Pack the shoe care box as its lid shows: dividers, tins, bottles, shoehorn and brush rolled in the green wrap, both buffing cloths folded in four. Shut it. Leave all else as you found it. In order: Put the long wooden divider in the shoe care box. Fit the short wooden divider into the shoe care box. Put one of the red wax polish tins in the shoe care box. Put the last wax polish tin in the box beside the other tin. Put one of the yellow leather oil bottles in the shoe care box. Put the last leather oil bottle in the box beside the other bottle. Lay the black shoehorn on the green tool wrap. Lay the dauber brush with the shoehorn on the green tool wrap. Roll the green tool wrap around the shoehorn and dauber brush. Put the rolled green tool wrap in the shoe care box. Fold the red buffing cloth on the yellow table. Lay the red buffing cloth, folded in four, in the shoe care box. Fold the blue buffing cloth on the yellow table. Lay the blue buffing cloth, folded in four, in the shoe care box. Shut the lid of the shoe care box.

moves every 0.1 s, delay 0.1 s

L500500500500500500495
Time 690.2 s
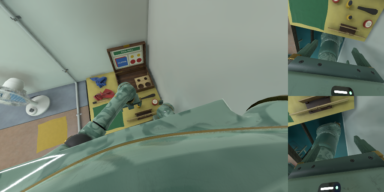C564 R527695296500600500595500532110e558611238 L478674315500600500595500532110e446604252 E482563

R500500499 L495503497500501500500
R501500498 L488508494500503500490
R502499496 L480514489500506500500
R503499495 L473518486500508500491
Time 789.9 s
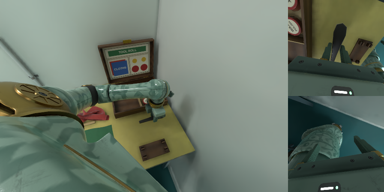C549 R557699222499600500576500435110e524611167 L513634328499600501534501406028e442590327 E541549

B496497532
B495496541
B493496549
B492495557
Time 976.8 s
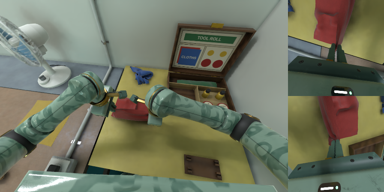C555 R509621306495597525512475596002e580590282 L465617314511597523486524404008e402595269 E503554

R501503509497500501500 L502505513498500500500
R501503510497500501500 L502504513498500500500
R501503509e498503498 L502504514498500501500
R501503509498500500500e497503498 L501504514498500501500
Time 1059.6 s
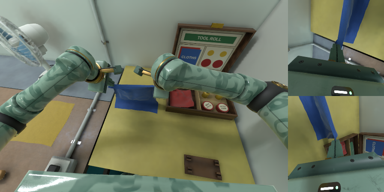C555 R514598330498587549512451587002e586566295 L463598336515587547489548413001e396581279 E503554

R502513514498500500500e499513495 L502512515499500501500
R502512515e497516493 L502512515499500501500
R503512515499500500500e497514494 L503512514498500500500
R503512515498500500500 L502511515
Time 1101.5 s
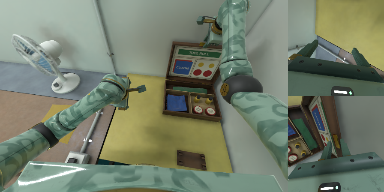C555 R580585397507585552511447584028e570566301 L479613332507584554492554416110e416599276 E503554

R500503502
R500504503
R500504503
R500504503
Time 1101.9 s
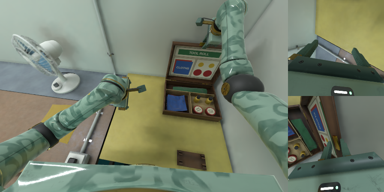C555 R580587398507585552511447584028e570565301 L479613332507584554492554416110e416599276 E503554

R501504502
R501503502
R500503502
hold
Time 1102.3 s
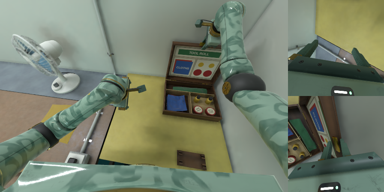C555 R581589399507585552511447584028e571564302 L479613332507584554492554416110e416599276 E503554

hold
R500500500
hold
hold
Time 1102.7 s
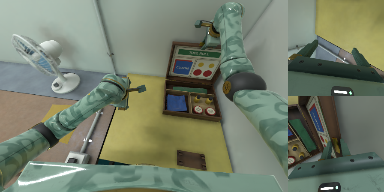C555 R580590400507585552511447584028e571564302 L479613332507584554492554416110e416599276 E503554

R499499498
R499499495
R499499494501499500500
R499498494
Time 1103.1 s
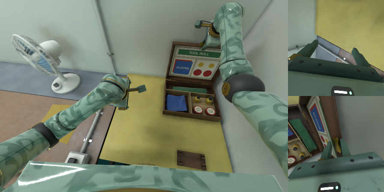C555 R580590399507585552511447584028e571565301 L479613332507584554492554416110e416598276 E503554

R499498494
R499498494500500501497
R499499494
R499499493
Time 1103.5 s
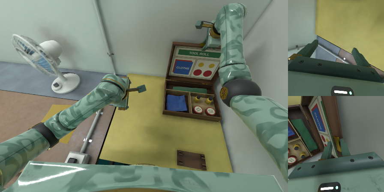C555 R580589396506584553511446584025e571569300 L479613332507584554492554416110e416599276 E503554

R499500493
R499499494
R499499494
R499499494
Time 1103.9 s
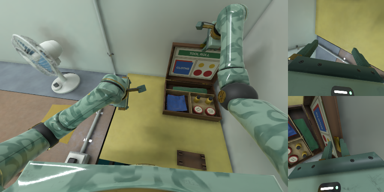C555 R579589394506584553511446584025e570572299 L479613332507584554492554416110e416599276 E503554

R500499494
R500499493
R499499493
R499499494
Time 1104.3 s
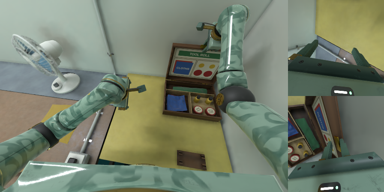C555 R579589391506584553511446584025e569574297 L479613332507584554492554416110e416598276 E503554

R499499494
R499499494
R499500494
R499500494500501499496
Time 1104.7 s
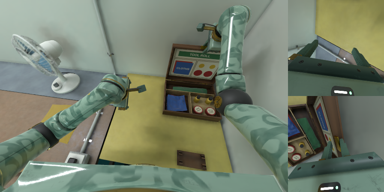C555 R579589389506584553511446584025e569576296 L479613332507584554492554416110e416598276 E503554

R499500494
R499500494500500500500
R499499494
R499499493
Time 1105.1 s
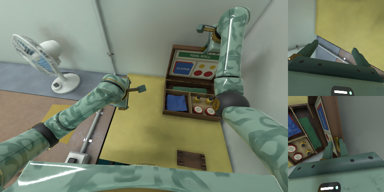C555 R579589386507584553511446584021e568578295 L479613332507584554492554416110e416598276 E503554

R499499493
R499500494
R500500494501500500500
R500500494
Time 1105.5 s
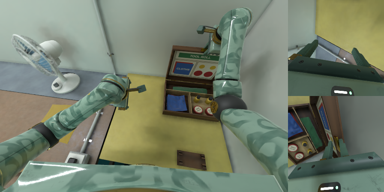C555 R578589384507584554511446583021e567581294 L479613332507584554492554416110e416599276 E503554

R499500494
R499500494
R499500494
R499500494
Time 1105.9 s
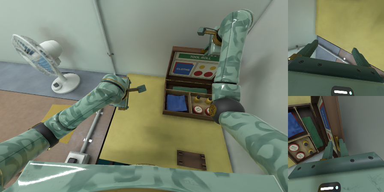C555 R578589381507584554511445583021e566583292 L479613332507584554492554416110e416598276 E503554

R499500494
R499501494
R499501494501500500500
R499500494
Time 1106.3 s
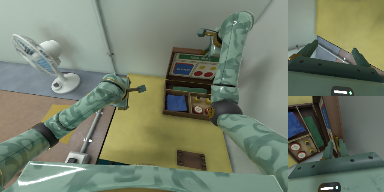C555 R578589379507584554511445583021e565585291 L479613332507584554492554416110e416599276 E503554

R499500494
R499501494
R499501494
R499500494501500499500
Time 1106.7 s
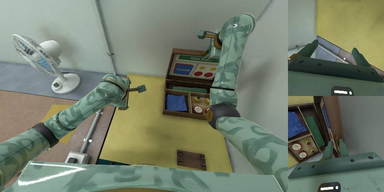C555 R577589377507583555511445582021e564587289 L479613332507584554492554416110e416599276 E503554

R500500494
R500501494
R499501494500500500496
R499501494
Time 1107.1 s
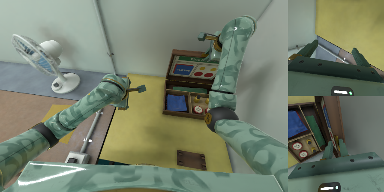C555 R577590374507583556511444582021e564589288 L479613332507584554492554416110e416599276 E503554

R499501494
R499501494501500500500
R499501494
R499501494
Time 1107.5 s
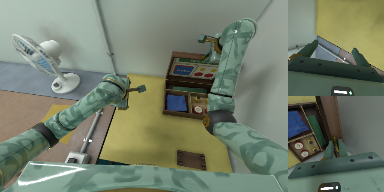C555 R577590372507582557511443581017e563591286 L479613332507584554492554416110e416598276 E503554

R499501494
R499501494
R499501495501500500500
R499501494
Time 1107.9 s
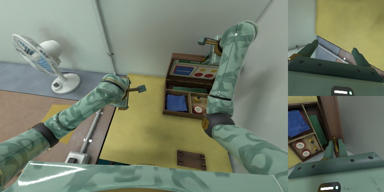C555 R576591369507582557511443581017e562593284 L479613332507584554492554416110e416598276 E503554

R499502494
R499502495501500500500
R499501495
R500501494
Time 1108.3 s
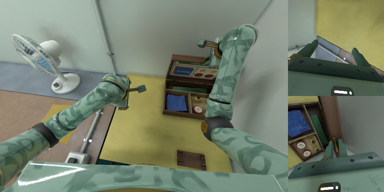C555 R576592367507581558511442580017e561595282 L479613332507584554492554416110e416598276 E503554

R499501494
R499501494501500500500
R499502495
R500502495
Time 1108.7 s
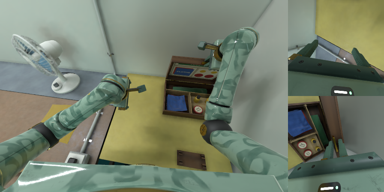C555 R576593365507581559511441580017e560596280 L479613332507584554492554416110e416599276 E503554

R500502495501500500500
R499502494501500500497
R499502494
R499502495
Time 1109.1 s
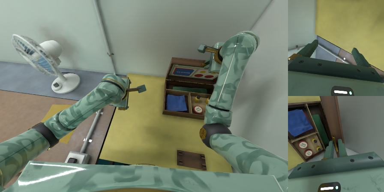C555 R575594363507580560511440579014e560598278 L479613332507584554492554416110e416599276 E503554

R500502495501500500500
R500502495
R499502494
R499502495501500500500
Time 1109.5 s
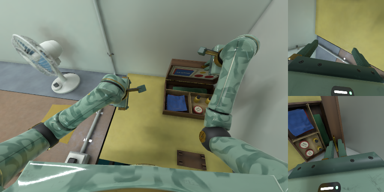C555 R575595361507580560511439579014e560600276 L479613332507584554492554416110e416599276 E503554

R499502495
R499502495501500499500
R499502496
hold
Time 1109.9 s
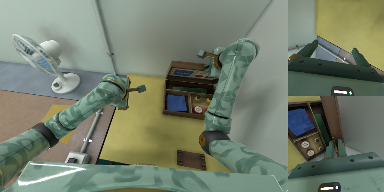C555 R575596358508579561510438578014e560602273 L479613332507584554492554416110e416598276 E503554

hold
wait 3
R500501498
R500502496
R500502495501500500500
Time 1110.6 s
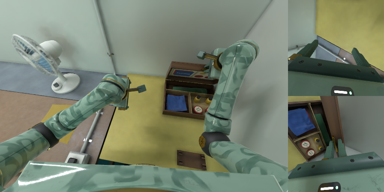C555 R575596358508579561510438578014e560602273 L479613332507584554492554416110e416599276 E503554

R500502495
R499502495501500500500
R499503495
R499503495501500500500
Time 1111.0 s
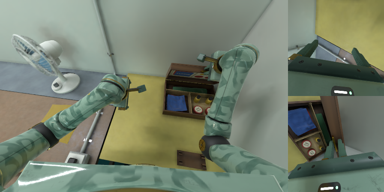C555 R574597356508578562510437577014e560604270 L479613332507584554492554416110e416599276 E503554

R500502495
R500502495501500500500
R499503495
R499503495501500499500
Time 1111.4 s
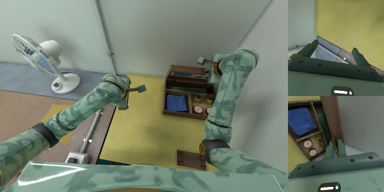C555 R574599353508577563511436576014e560606267 L479613332507584554492554416110e416599276 E503554

R499503495
R500503495501500500500
R499502496502500500500
R499502496
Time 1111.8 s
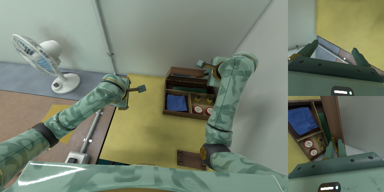C555 R574600352508576564510435575014e560607264 L479613332507584554492554416110e416599276 E503554

R499503495501500500500
R499503495
R499503495501500500500
R500503496
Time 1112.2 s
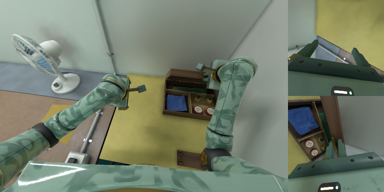C555 R574601350508575565510434574014e561609261 L479613332507584554492554416110e416599276 E503554

R500503496501500500500
R499503495501500500500
R499503495502500500500
R500502496
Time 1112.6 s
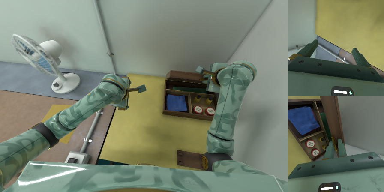C555 R573603348508574567510433573014e561610258 L479613332507584554492554416110e416599276 E503554

R500503496501500499500
R500503496501500499500
R499503496502500500500
R499503495
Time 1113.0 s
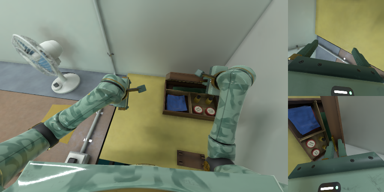C555 R573604346509573568510431572014e563611255 L479613332507584554492554416110e416599276 E503554

R499503495
R499504496501500499500
R499503496
R500503496502499500500
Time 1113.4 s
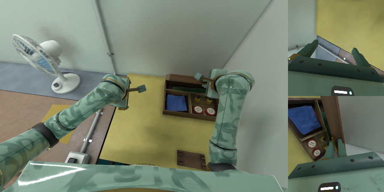C555 R573606344509572569510430571014e563612251 L479613332507584554492554416110e416599276 E503554

R500503496
R500504496501500500500
R499504496
R499504496501500500500
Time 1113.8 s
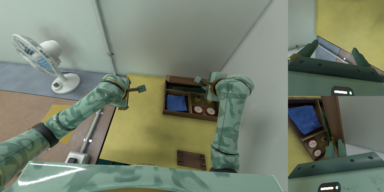C555 R573608343509570571509429570014e565613247 L479613332507584554492554416110e416599276 E503554

R499503496502500500500
R500503496
R500503496502500499500
R500503496
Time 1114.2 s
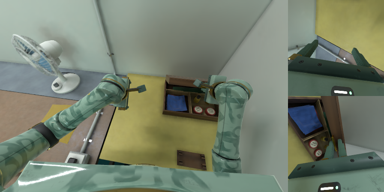C555 R573609341509569572509428568014e566614244 L479613332507584554492554416110e416599276 E503554

R499504496502500500500
R499504496
R499504496501500500500
R499503497502500499500
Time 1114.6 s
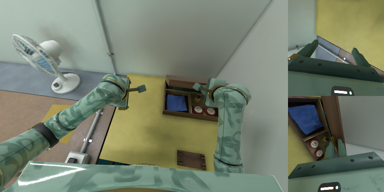C555 R572611339509567573509426567014e567615239 L479613332507584554492554416110e416599276 E503554

R499503497
R500504496502500500500
R500504496502500500500
R500504496
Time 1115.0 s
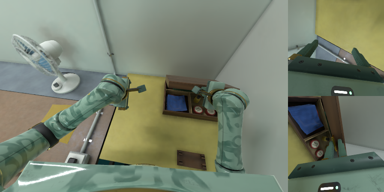C555 R572613338510565575509424565014e568615236 L479613332507584554492554416110e416599276 E503554

R499503497502500500500
R499503497
R499504497502500500500
R500504497502500499500
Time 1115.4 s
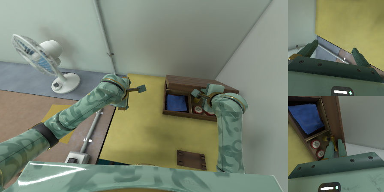C555 R572615337510564577509423563014e569615232 L479613332507584554492554416110e416599276 E503554

R500504496
R500504497501500500500
R499504497502500500500
R499504497502500500500
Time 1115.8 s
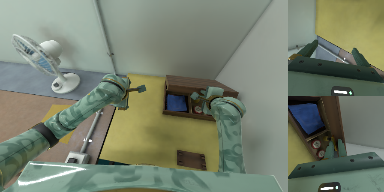C555 R572617335510562578509421561014e570615228 L479613332507584554492554416110e416599276 E503554

R500504497502500500500
R500504497502500500500
R500504497502500499500
R500504497
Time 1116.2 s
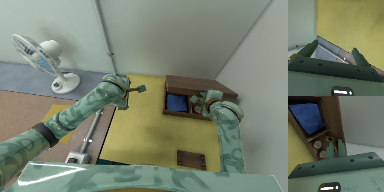C555 R572619334510560580509420559014e571615225 L479613332507584554492554416110e416599276 E503554

R499504497501500500500e498500492
R499504497502500500500e498499492
R499504497e500499492
R499504497502500499500e501499492
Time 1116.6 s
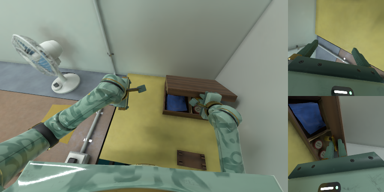C555 R571621333511558581508418557014e571615221 L479613332507584554492554416110e416599276 E503554

R500504497e501499492
R500504497502500500500e501499493
R500504497502500500500e501499493
R499504497e501499493
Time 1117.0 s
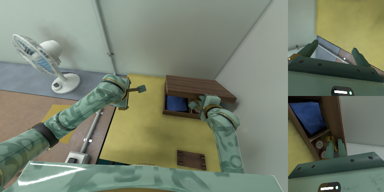C555 R571623332511556582508417555014e571614218 L479613332507584554492554416110e416598276 E503554

R499504497502499500500e500499494
Re500499495
R500501499
hold
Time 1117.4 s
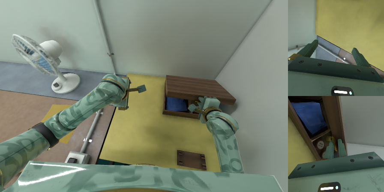C555 R571624331510554584507416553014e571614215 L479613332507584554492554416110e416599276 E503554

L500500500
hold
R500501499501501499500
R500503498
R500504498501500499500
R500504498502500499500
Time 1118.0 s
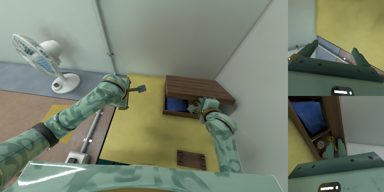C555 R571625330511553584507415553014e571614215 L479613332507584554492554416110e416599276 E503554

R500504498
R500505498502500500500
R500505498502500500500
R500505497
